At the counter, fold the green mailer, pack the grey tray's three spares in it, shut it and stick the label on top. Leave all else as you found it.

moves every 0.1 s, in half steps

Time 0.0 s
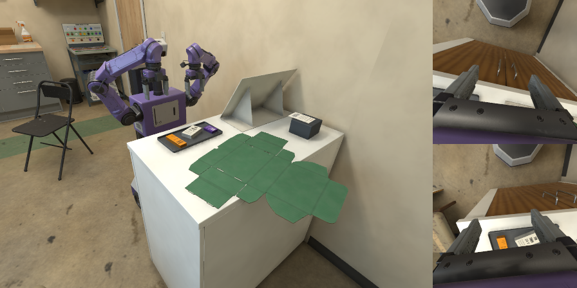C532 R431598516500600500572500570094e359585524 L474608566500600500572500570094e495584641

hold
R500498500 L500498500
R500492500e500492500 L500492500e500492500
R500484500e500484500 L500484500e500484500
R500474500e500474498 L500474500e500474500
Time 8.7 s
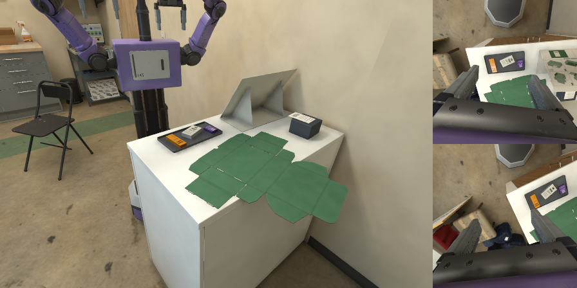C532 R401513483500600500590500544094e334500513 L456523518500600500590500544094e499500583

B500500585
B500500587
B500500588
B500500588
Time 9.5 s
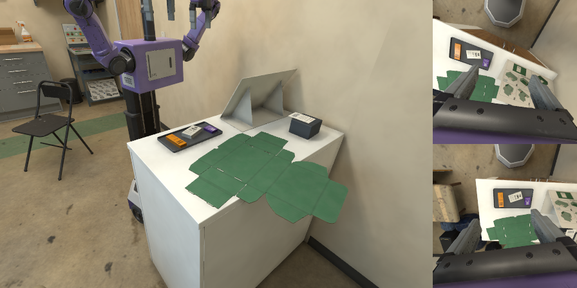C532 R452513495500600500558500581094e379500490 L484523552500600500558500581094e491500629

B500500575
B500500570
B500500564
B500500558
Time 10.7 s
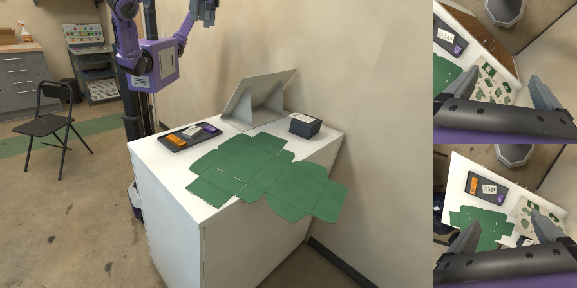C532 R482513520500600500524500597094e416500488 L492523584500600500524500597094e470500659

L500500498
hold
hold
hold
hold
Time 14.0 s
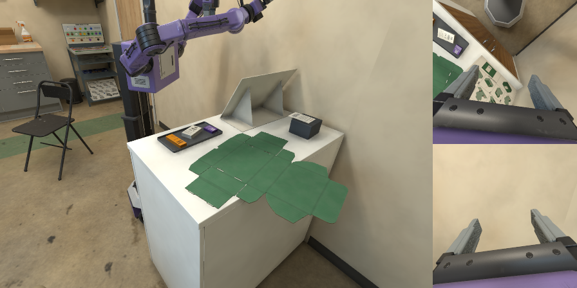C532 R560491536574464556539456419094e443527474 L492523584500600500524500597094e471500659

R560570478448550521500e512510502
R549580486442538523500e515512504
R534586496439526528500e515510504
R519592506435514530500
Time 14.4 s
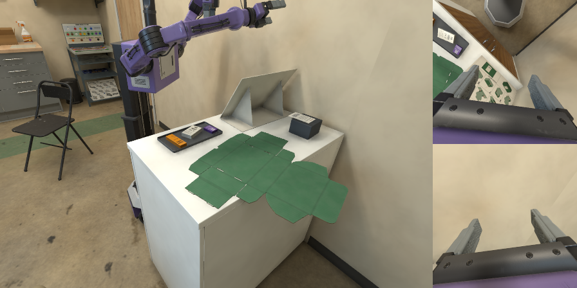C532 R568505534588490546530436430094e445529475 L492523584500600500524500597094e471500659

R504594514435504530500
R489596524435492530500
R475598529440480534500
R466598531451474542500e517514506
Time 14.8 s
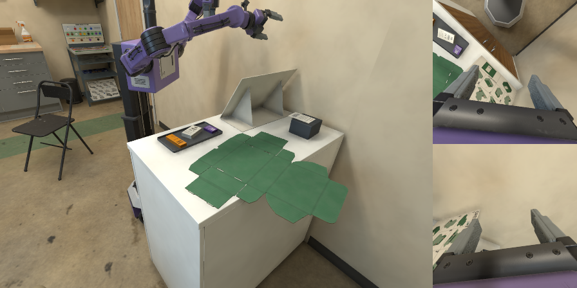C532 R566520538585522548545421457094e447530475 L492523584500600500524500597094e471500659

R460596521470474552500e519518508
R459592507496482563500e523520507
R463582493519498574500e521522507
R465574480535514582500e523522507
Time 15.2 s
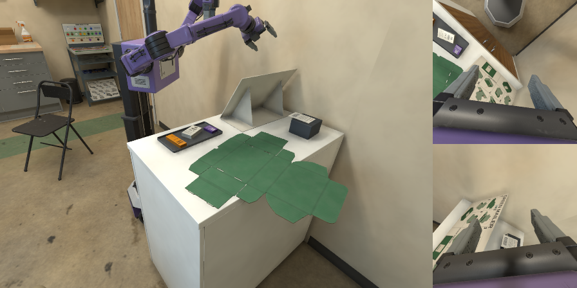C532 R560535539567551554573442464094e450533476 L492523584500600500524500597094e471500659

R468566472543526587500e523524509
R468558470545532587500e521526507
R466552472543534585500e519524508
R465544476540534580500e519520508
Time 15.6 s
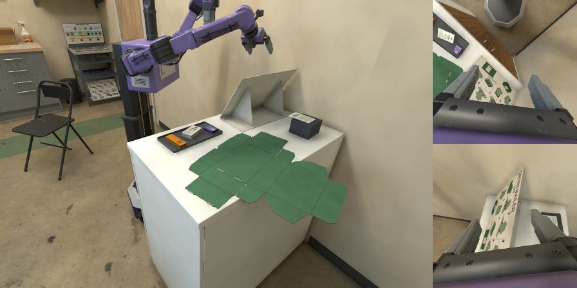C532 R555545534547566558581493442094e453537478 L492523584500600500524500597094e471500659

R465536480536532574500e515518508
R468528484530528565500e513518506
R470524486525524557500e515514506
R472518489522520550500e513512504
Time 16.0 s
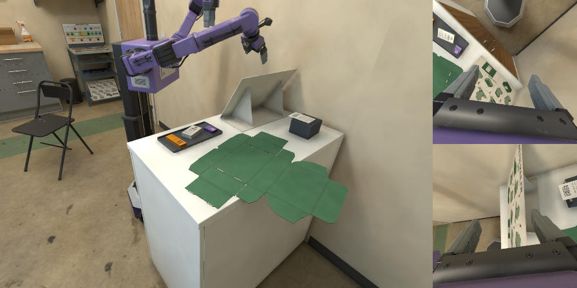C532 R550549531531571563566532432094e456540479 L492523584500600500524500597094e470500659

R477514491517518542500e508512503
R481510494514514534500
R486506498509510525500
R492504499
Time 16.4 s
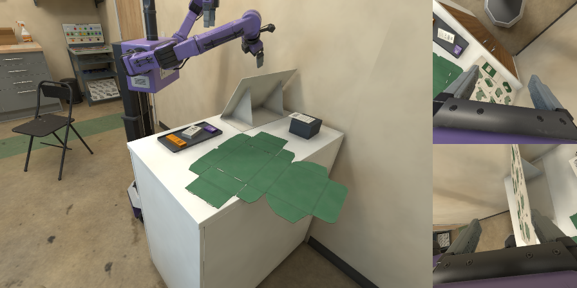C532 R546551530522571567553549431094e457542479 L492523584500600500524500597094e471500659

R496502499503502508500
hold
hold
hold
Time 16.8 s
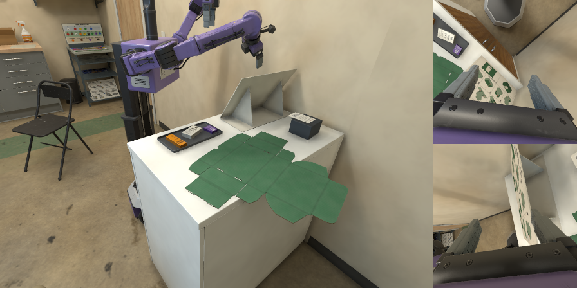C532 R546551530521571567552550431094e457542479 L492523584500600500524500597094e471500659

R519534488500500500482
R537568475
R549596474
R551596488
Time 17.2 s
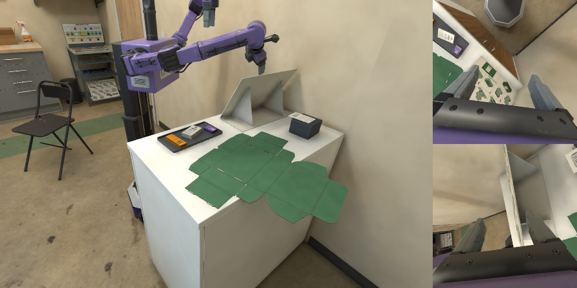C532 R552562527521571567552551431076e459545481 L492523584500600500524500597094e471500659

R540586513
R531574536
R521566554
R519558556
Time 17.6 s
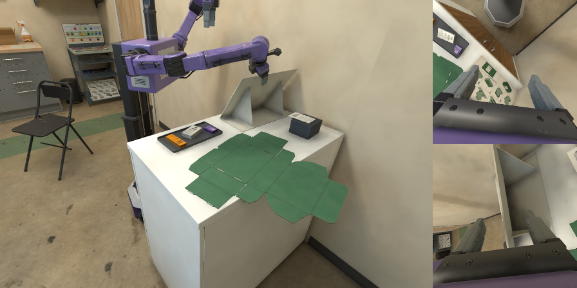C532 R557573531521571567552550431076e463551484 L492523584500600500524500597094e471500659

R513542541
R509524521
hold
hold
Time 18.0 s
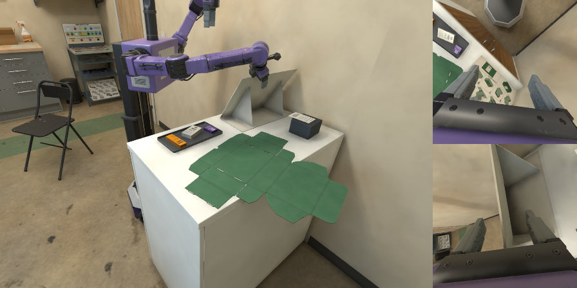C532 R558579536521571567552550431076e465554486 L492523584500600500524500597094e471500659

R498498500
hold
R500500500500500500460
R500500500500500500460
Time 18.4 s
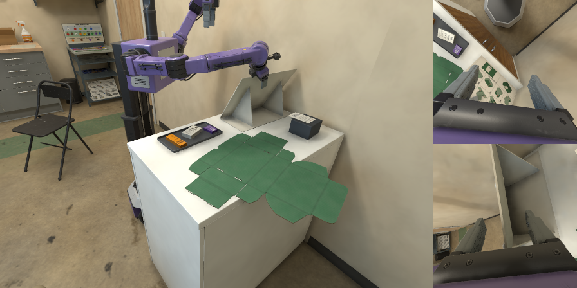C532 R558578536521571567552550431060e465554486 L492523584500600500524500597094e471500659

R500500500500500500460
R500500500500500500460
R500498500500500500465
R500500500
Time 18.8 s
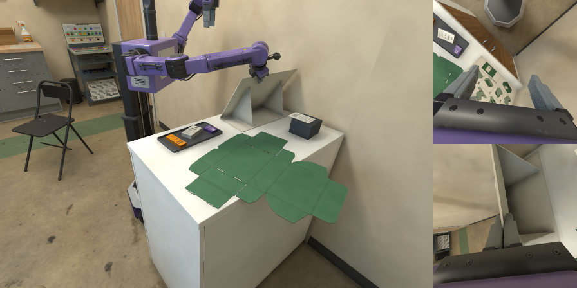C532 R558578536521571567552550431007e465554486 L492523584500600500524500597094e471500659

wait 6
R498488498
R494468497
R483442496
R468422498
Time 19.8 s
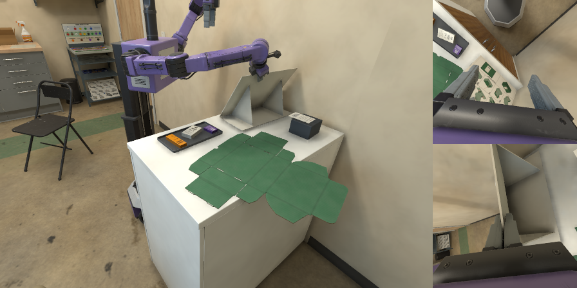C532 R557575536521572567551550430007e464552486 L492523584500600500524500597094e471500659

R450412500
R434408504
R428410505
R424410508
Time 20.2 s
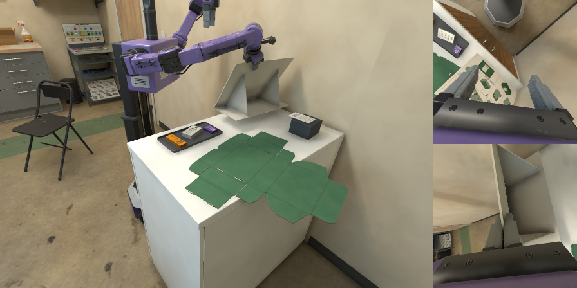C532 R548561536521572566551550430007e459546480 L492523584500600500524500597094e471500659

R438426506
R460452505
R482478502
hold
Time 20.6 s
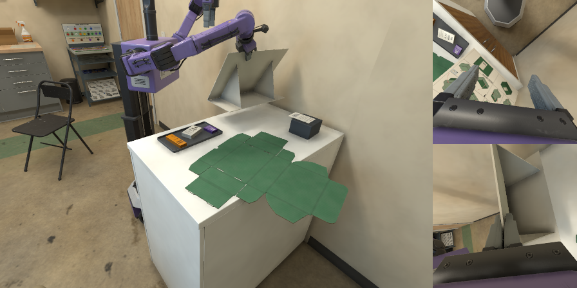C532 R540551536521572567551550430007e454543476 L492523584500600500524500597094e471500659

hold
R500498500502500498500
hold
hold
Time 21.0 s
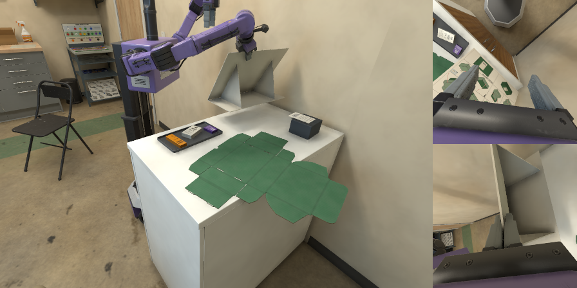C532 R540551536521571567552550430007e454543476 L492523584500600500524500597094e471500659

hold
B500500494
B500500482
B500500467
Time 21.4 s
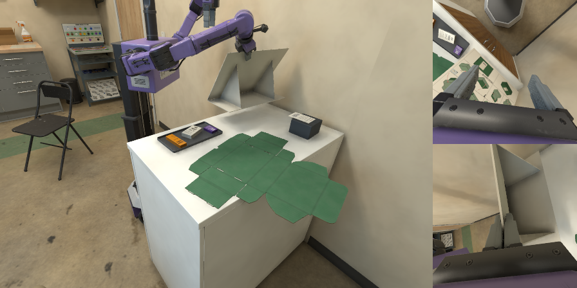C532 R540551534523571566551550429007e452543475 L492523583500600500526500597094e472500657

R497498494 B500500454
B500500444
R495498495 L497500494 B500500435
B500500427
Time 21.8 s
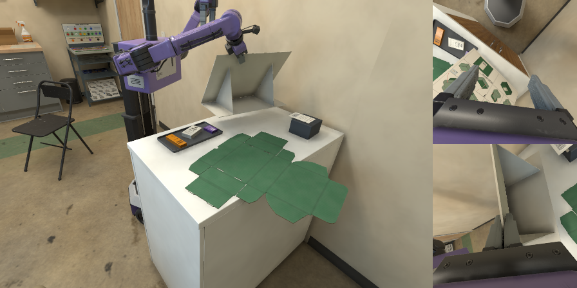C532 R529552513532571562539550423007e434543469 L490523569500600500540500591094e481500646

R498498500 B500500422
B500500420
L496498501 B500500420
R498496500 B500500422
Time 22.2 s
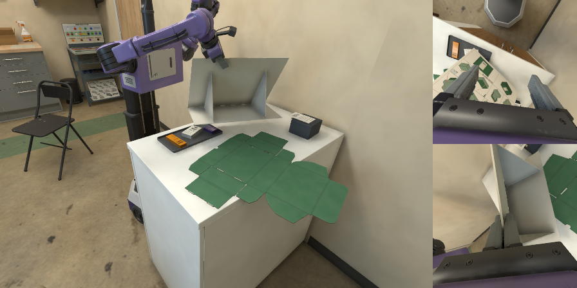C532 R512552490544571555523550416007e406543465 L484523552500600500558500582094e492500627

B500500427
R498496502502500498500 B500500434
B500500443
B500500454
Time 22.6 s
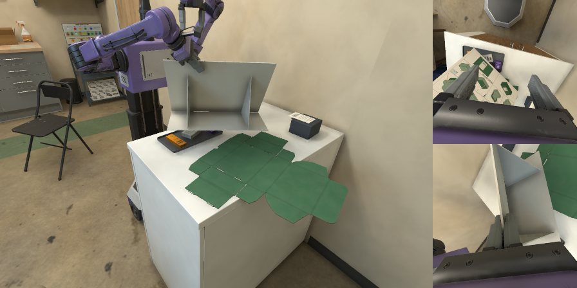C532 R487551468555571544504550413007e381543466 L473523534500600500574500567094e497500609

R502498504 B500500466
L502500504 B500500480
R504498503
R504498503 L505500505
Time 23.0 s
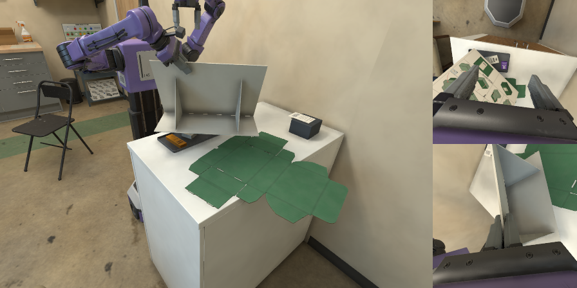C532 R478552463558571540498550413007e373543468 L469523530500600500579500562094e499500602

R504498503
hold
hold
hold
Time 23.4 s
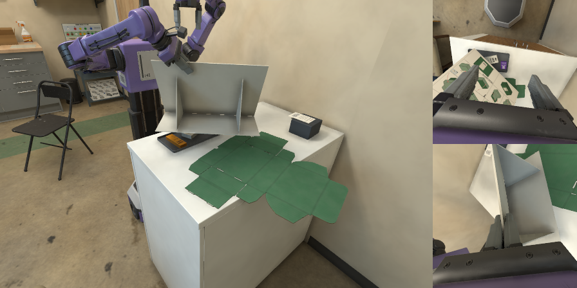C532 R479552463558571540499550413007e374543468 L470523530500600500579500562094e499500603

R445500497502508498500
R394500493502518498500
R348500491502526498500
R327500490502528498500
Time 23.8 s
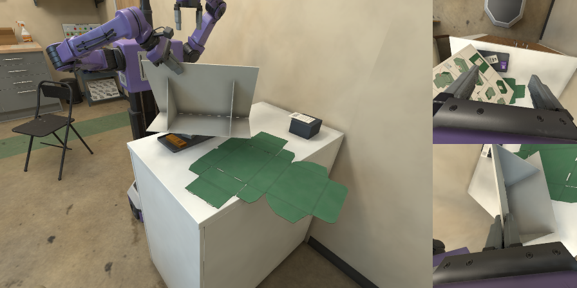C532 R467552462561571535492550414007e359545467 L471523530500600500579500562094e499500603

R325500490502528500500
R330502491502528500500
R334502493502528500500
R334502491500528500500
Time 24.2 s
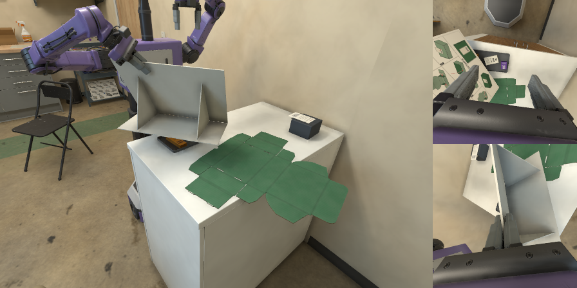C532 R439553459566571525478550416007e332550474 L470523530500600500579500562094e499500603

R332502491500528498500
R327504490500528498500
R327508490502528498500
R330512491502530500500
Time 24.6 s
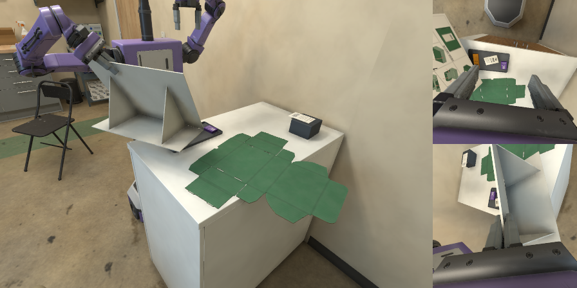C532 R415553457569571515466550420007e312557488 L470523530500600500579500562094e499500603

R334516493502534500500
R334522493502536500500e430548618
R332526493500538498500e441546624
R330530493500538498500e452540627
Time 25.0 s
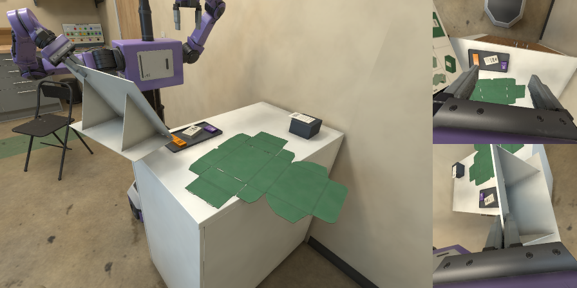C532 R388556455571571502452550429007e299566506 L470523530500600500579500562094e499500603

R332538495500538498500
R340552496502536500500
R369582496502530500500
R403614500500524500500
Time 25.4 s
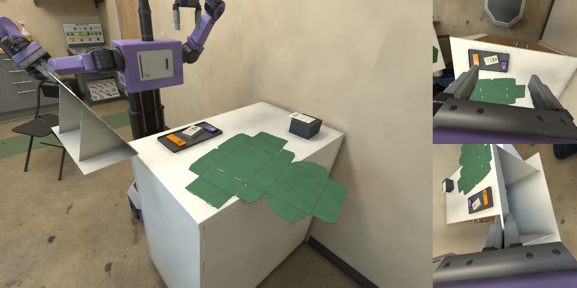C532 R358565453569571486436551442007e294572526 L470523530500600500579500562094e499500603

R446644503
R476658505e508544582
R497664506502502500500
R503666508
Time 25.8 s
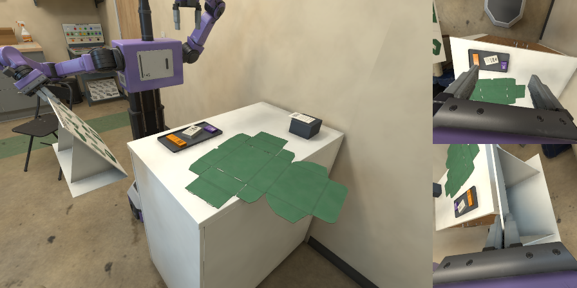C532 R351590453568571481433550445007e294580540 L470523530500600500579500562094e499500603

R505666507
R503666506
R502666504e506514517
R502666504e494482503
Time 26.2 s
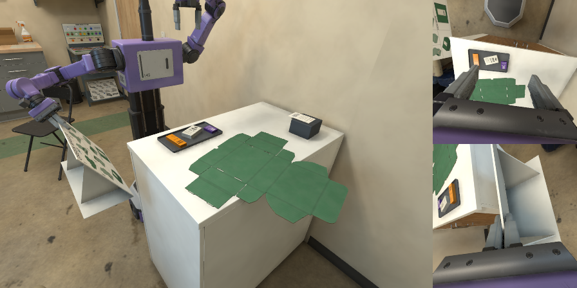C532 R352618453568571481433550446007e297585546 L470523530500600500579500562094e499500603

R503666506e484456484
R501666506e485464464
R499666504502500500500e494496456
R499668504e507532457
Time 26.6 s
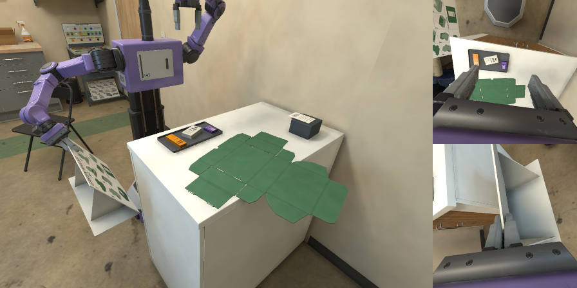C532 R353646454569570481433551446008e295581542 L470523530500600500579500562094e499500603

R500666502e517556458
R501666504e525570459
R500666502
R500666502
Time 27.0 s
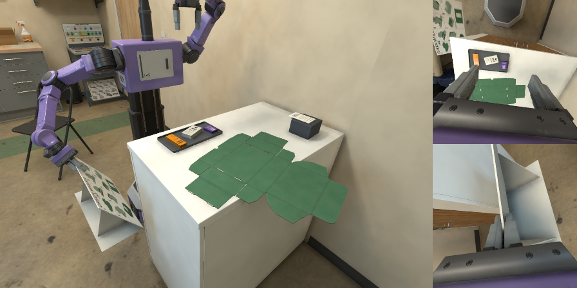C532 R353670454569570481433551446007e299592535 L470523530500600500579500562094e499500603

R502666502e550582451
R502666502e562584448
R502666502e571580439
R500656502e581578435
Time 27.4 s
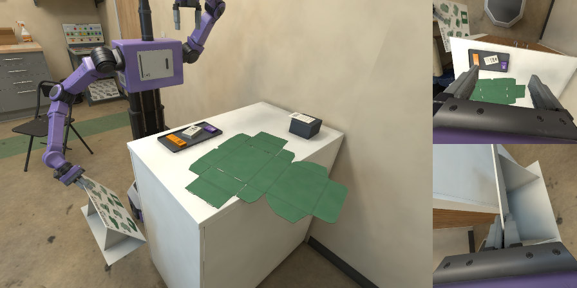C532 R354698455569570482433551446007e309607527 L470523530500600500579500562094e499500603

R500610500e564554450
R498558500e537526471
hold
hold
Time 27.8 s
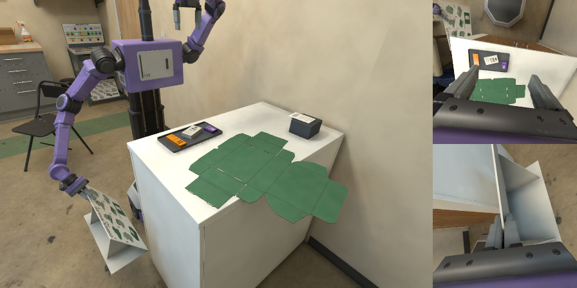C532 R354716455568571482433550446007e317614520 L470523530500600500579500562094e499500603

hold
R500496500
R500498500498500498500 L500502500
R500504500e499506504 L500506500e500506500
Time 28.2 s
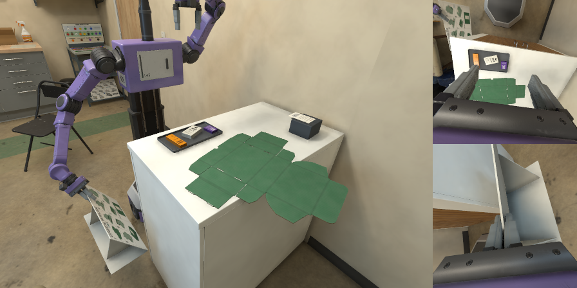C532 R354716455568571482433550446007e317614520 L470523530500600500579500562094e499500603

R500512500e499514504 L500514502e500516500
R502522502e498524502 L500524502e500526500
R500532500e498534502 L500534502e500536500
R500542500e498544502 L502544500e500544500
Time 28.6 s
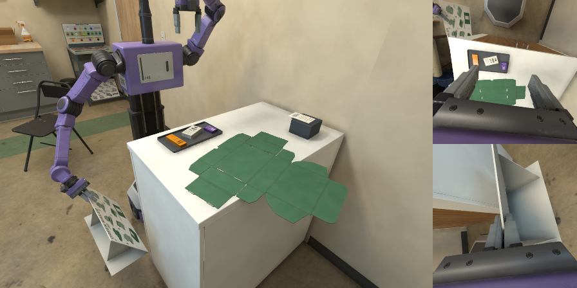C532 R354720455568571481433550445007e317617520 L470527530500600500579500562094e499503603

R500552500e500554502 L502554500e500552500
R500560500e504560499 L502562500e504558501
R500568500e512566497 L500570502e508562501
R500566500e510564497 L500568502e508562501
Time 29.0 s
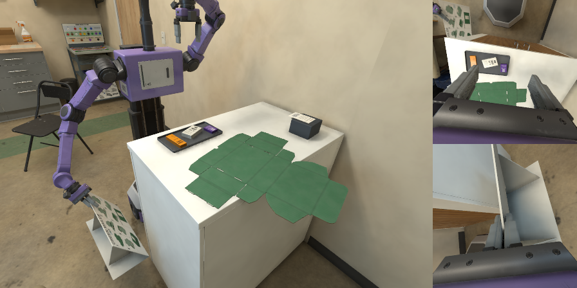C532 R354731455568571481433550445007e318627520 L470538530500600500579500562094e499513603

R502560500e504560499 L500562502e504558499
R500554500e498556502 L500556500e500556500
R500552500e496554502 L500554502e498556500
R500556500e500558502 L500558502e500558500
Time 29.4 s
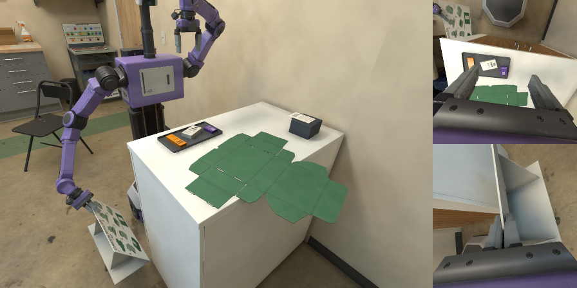C532 R354741455568571481433550445007e318636520 L470548530500600500579500562094e500522603

R500558500e502560502 L500560502e502558500
R500556500e500558502 L500558500e500558500
R500554500e498556502 L500558500e500558500
R500554500e498556502 L500558500e500558500
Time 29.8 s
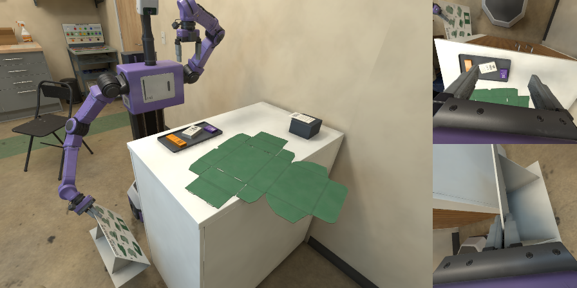C532 R354750455568571481433550445007e318646520 L470557530500600500579500562094e500532603

R500554502e498556502 L500556502e500556500
R500556500e500556502 L500558502e502556500
R500554500e498556502 L500554502e500556500
R500554500e500558502 L500556502e500558500
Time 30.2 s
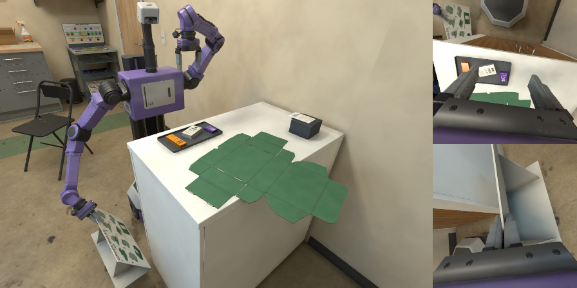C532 R354760455568571481433550445007e319656520 L470567530500600500579500562094e500541603

R500556500e500558502 L500558500e500558500
R500554500e498556502 L500556500e498556500
R500554500e498556502 L502558500e500556500
R500554500e498556502 L500556502e500556500
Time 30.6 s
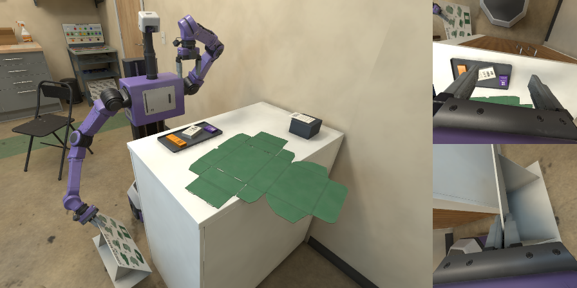C532 R353769455568571481433550445007e318665520 L470576530500600500579500562094e500551603

R500554500e498556502 L500556502e500556500
R502556500e500558502 L500558502e502558500
R502554500e500558502 L500558500e500558500
R500556502e500558502 L500558500e500558500
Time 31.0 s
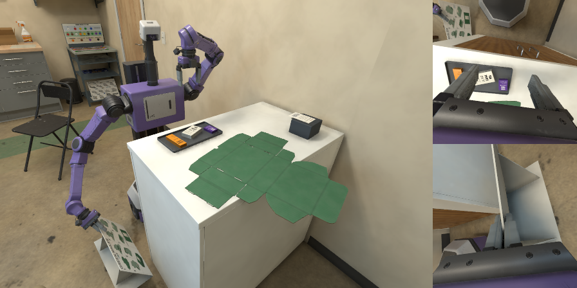C532 R354779455568571481433550445007e318675520 L470586530500600500579500562094e500560603

R500554500e498556502 L500556500e500556500
R500556502e500556502 L500556502e500556500
R500554500e500556502 L500556502e500556500
R500554500e500556502 L500556502e500556500
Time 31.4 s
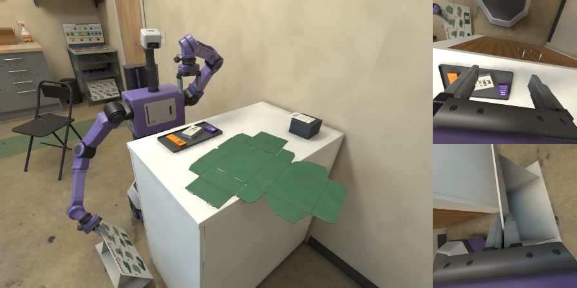C532 R354788455568571481433550445007e318684520 L470595530500600500579500562094e500570603

R500552500e498554502 L502554500e500556500
R500548500e494552503 L500550500e496554501
R500540500e487546506 L500544500e492550501
R500532500e489536505 L500534502e494540501
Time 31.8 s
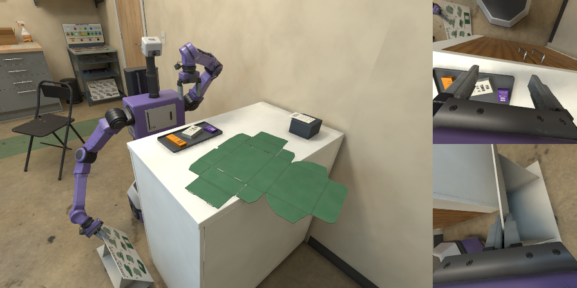C532 R353796455568571481433550445007e318693520 L470603530500600500579500562094e499579603

R500520500e495526505 L500524502e496528501
hold
R500506502
hold
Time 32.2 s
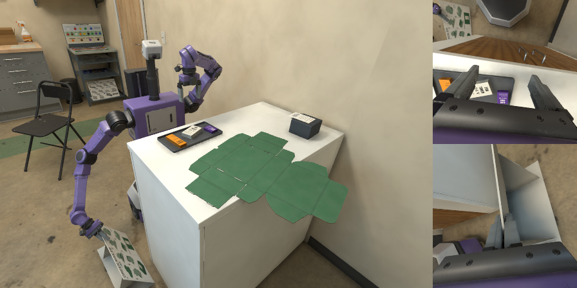C532 R353798455568570481433550445007e317696521 L470605531500600500579500562094e499582603

hold
hold
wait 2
R502506500
R502510500
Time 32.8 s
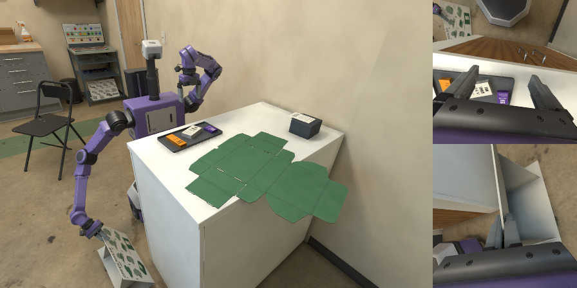C532 R354798455569570481433550445007e317696521 L470605531500600500579500562094e499582603

R502514500
R500516500
R500516500
R500516502
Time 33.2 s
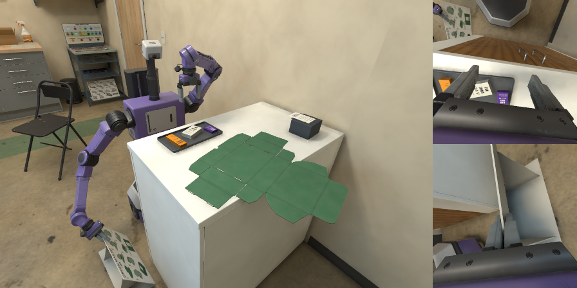C532 R354801455569570481434550444008e319698520 L470605531500600500579500562094e499582603

R500516500
R498516500
R498516498
R500516498
